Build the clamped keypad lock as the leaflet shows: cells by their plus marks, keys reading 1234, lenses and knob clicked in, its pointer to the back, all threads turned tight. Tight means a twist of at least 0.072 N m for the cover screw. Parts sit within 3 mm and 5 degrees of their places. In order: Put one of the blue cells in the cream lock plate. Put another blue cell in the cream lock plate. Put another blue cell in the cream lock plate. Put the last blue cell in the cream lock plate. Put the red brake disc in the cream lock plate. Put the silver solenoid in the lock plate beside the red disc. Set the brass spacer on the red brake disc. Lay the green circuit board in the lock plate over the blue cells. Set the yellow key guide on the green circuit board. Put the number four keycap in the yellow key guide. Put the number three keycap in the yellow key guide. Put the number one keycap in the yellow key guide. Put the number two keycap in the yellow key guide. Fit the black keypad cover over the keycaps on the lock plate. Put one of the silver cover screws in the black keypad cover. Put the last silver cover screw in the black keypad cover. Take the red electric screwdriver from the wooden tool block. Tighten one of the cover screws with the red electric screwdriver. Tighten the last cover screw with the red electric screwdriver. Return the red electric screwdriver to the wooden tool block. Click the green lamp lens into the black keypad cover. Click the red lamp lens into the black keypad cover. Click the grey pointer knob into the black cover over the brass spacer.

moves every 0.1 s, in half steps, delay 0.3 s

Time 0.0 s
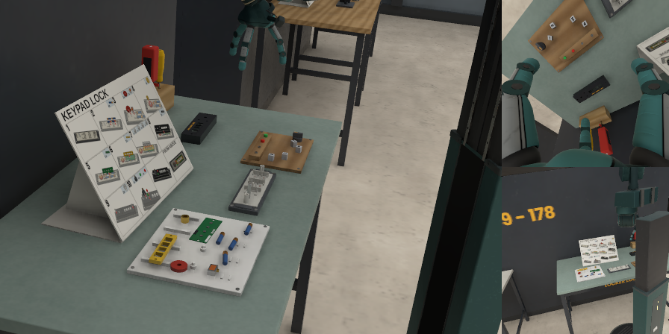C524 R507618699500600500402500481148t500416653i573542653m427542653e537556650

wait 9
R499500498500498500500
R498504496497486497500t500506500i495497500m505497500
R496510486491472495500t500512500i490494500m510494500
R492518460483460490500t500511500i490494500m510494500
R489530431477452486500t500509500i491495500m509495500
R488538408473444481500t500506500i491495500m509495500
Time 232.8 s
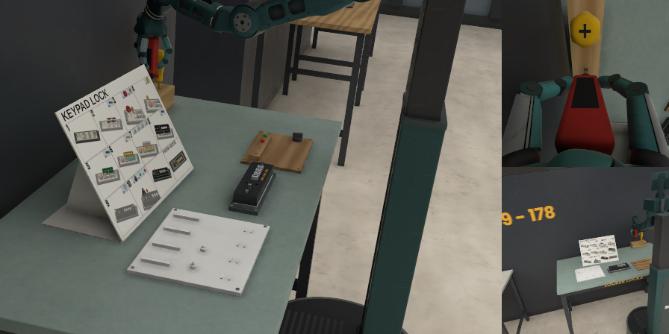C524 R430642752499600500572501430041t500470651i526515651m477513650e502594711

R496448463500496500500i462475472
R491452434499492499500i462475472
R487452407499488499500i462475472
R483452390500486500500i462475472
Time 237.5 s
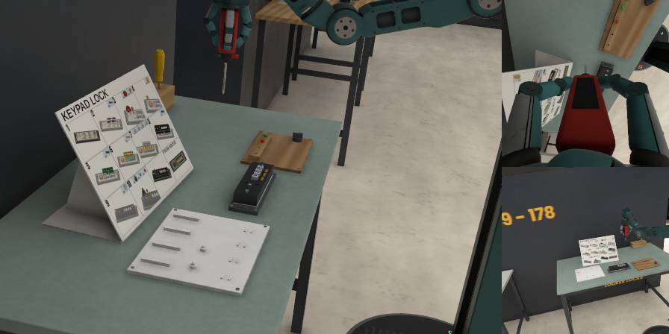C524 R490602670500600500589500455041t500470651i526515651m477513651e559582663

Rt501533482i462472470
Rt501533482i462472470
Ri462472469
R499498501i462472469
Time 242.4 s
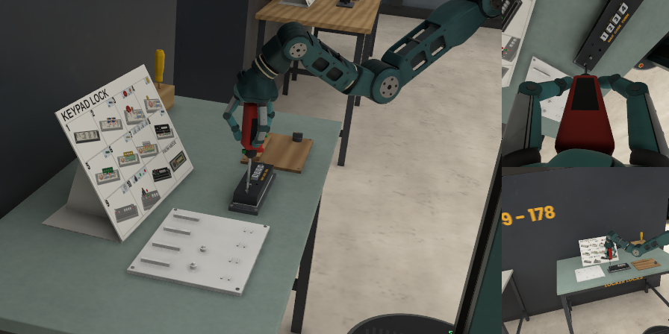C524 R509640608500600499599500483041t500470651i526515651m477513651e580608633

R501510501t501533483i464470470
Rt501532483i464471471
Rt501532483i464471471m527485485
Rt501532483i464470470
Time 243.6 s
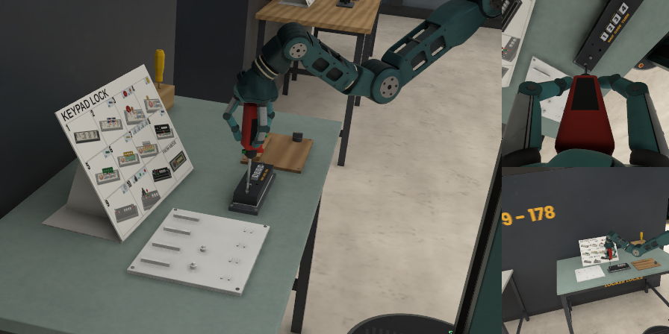C524 R509640608500600499599500483041t500470651i526515651m477513651e580608633

Rt501532483i464470470
R500510500t501532483i464470470
Rt501532483i464470470
Rt501532483i464470471
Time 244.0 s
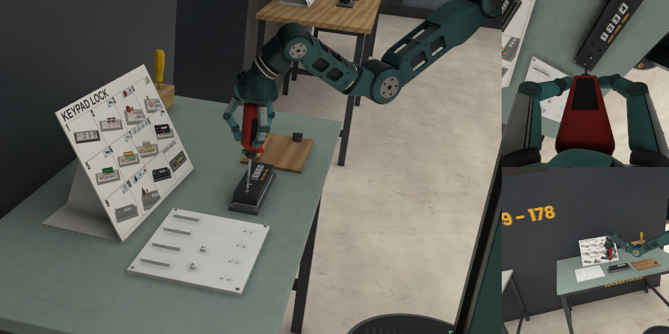C524 R509640608500600499599500483041t500470651i526515651m477513651e580608633

R501512501t501532483i464470471m526485486
Rt501533483i464470470
Rt501532483i464470470
Rt501532483i465470471
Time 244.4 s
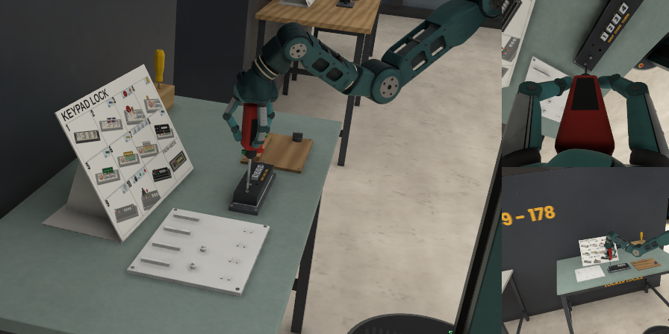C524 R509640608500600499599500483041t500470651i526515651m477513651e580608633

Rt501532483i465470471
Rt501532483i465470470
Rt501533483i464470470
Rt501532483i464470470
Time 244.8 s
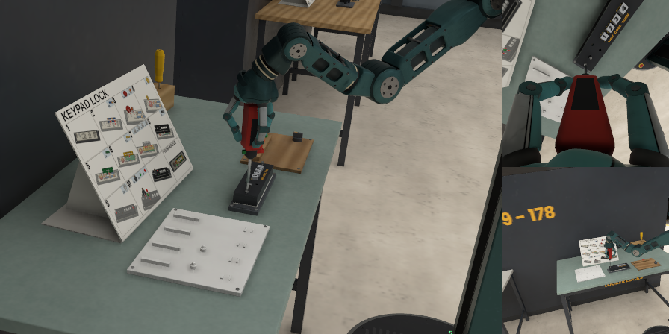C524 R509641608500600499599500483041t500470651i526515651m477513651e580608633

Rt501532483i465470471
Rt501532483i465470471
Rt501532483i465470470
Rt501532483i464469470
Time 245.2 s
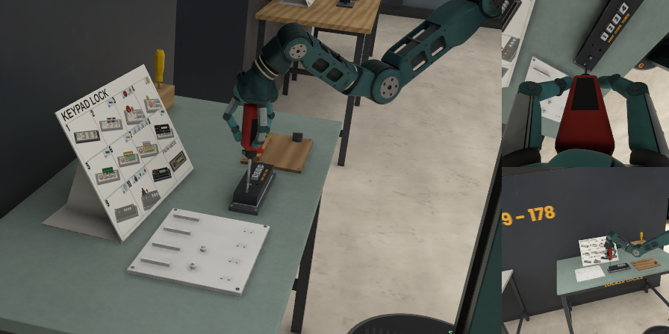C524 R509641608500600499599500483041t500470651i526515651m477513651e580608633

Rt501532483i465469470
R500512500t501532483i465470470
Rt501532483i465469470m525485486
Rt501532483i465470471
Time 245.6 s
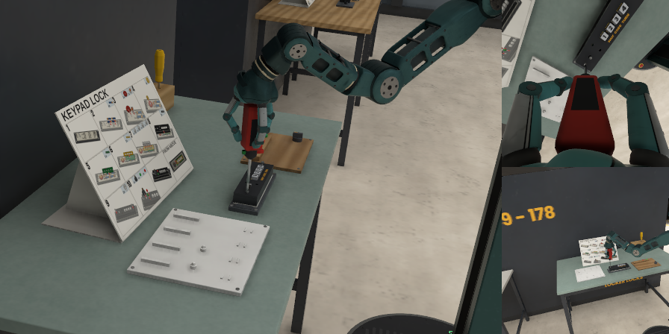C524 R509641608500600499599500483041t500470651i526515651m477513651e580608633

Rt501532483i465470471
Rt501532483i465470471
Rt501532483i465469471
Rt501532483i465469471
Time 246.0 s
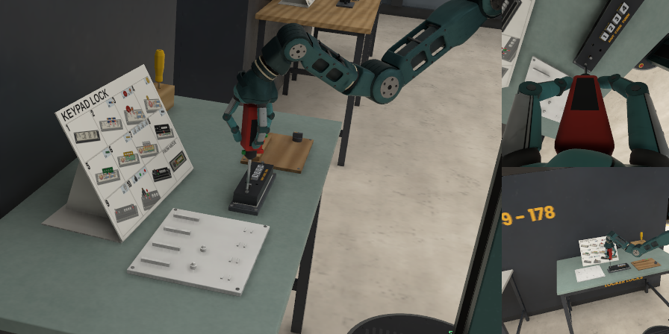C524 R509641608500600499599500483041t500470651i526515651m477513651e580608633

Rt501532483i465469471m525486487
Rt501532483i465469471
Rt501532483i466469471
Rt501532483i466469471
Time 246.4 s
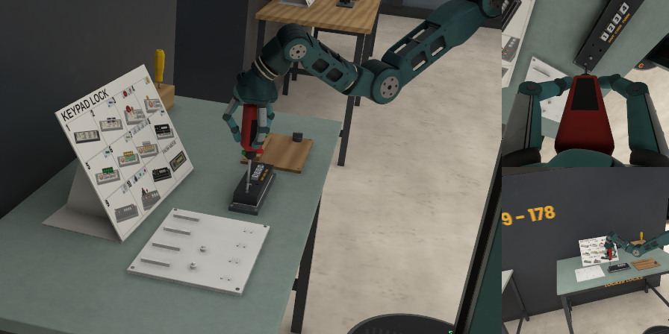C524 R509641608500600499599500483041t500470651i526515651m477513651e580608633

Rt501532483i465469471
Rt501532483i465469471
Rt501532483i465469471
Rt501532483i466469471
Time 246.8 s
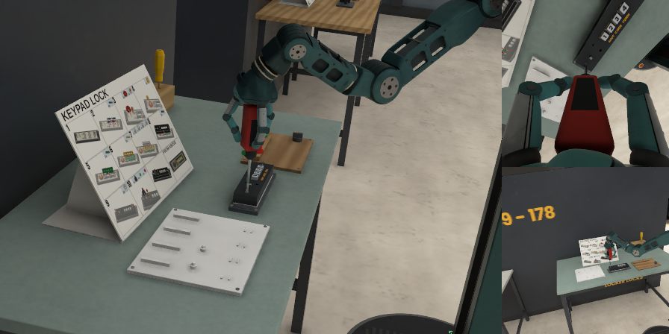C524 R509641608500600499599500483041t500470651i526515651m477513651e580608633

Rt501532483i466469471
Rt501532483i466469471
Rt501532483i465469471
Rt501532483i465469470m524486487
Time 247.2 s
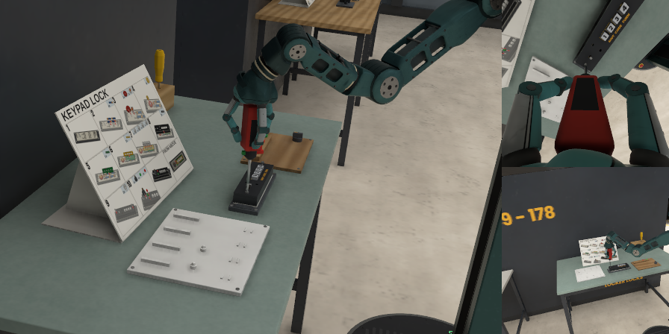C524 R509641608500600499599500483041t500470651i526515651m477513651e580608633

Rt501532483i466469471
R501510501t501532483i466469471
Rt501532483i466469471
Rt501532483i465469470
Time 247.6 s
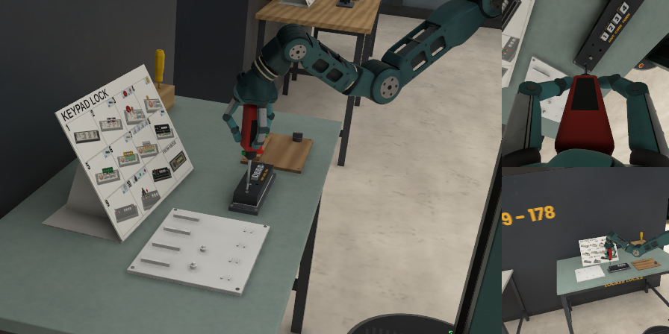C524 R509641608500600499599499483041t500470651i526515651m477513651e580608633

Rt501532483i465469470
Rt501532483i465469470
Rt501532484i465468470
Rt501532483i465468469
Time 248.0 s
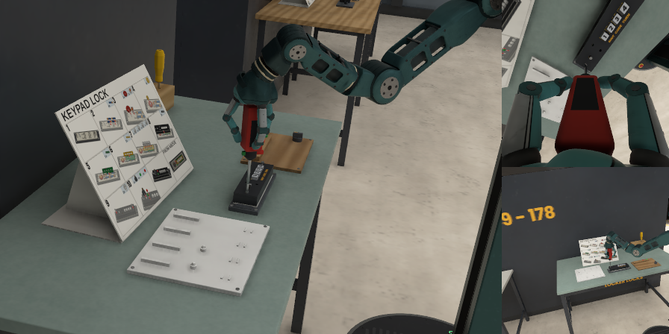C524 R509641608500600499599500484041t500470651i526515651m477513651e580608633

Rt501532484i464468469m524486488
Rt501532484i464468469
Rt501532483i464468468
Rt501532483i464468468
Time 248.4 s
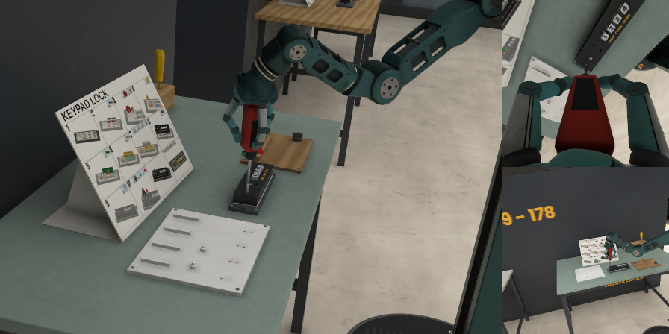C524 R509641608500600499599500484041t500470651i526515651m477513651e580609633

Rt501532483i464468467m523486488
Rt501532483i463468467
Rt501532483i463468467
Rt501532483i464468468
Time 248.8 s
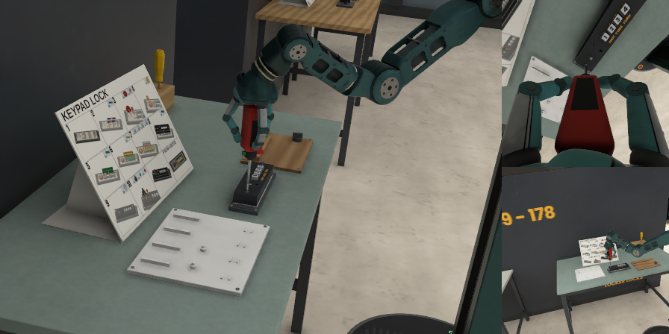C524 R509641608500600499599500485041t500470651i526515651m477513651e580609633

R501506501t501532483i464468468
R501500501t501532483i464467467
R501498501501504499500t501532483i466468470
R501496501501498499500t501532483i466468470
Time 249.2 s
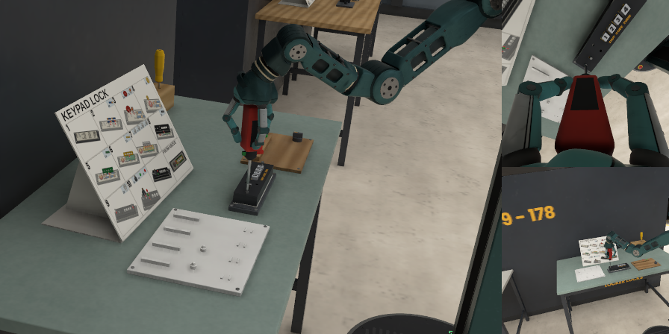C524 R509641608500600499599500486041t500470651i526515651m477513651e580609633

R501494501500494500500t501532483i465468470
R501490501500492500500t501532483i465468469
R501486501500492500500t501532483i466468470
R501482501500492500500t501532483i466468470m523486488
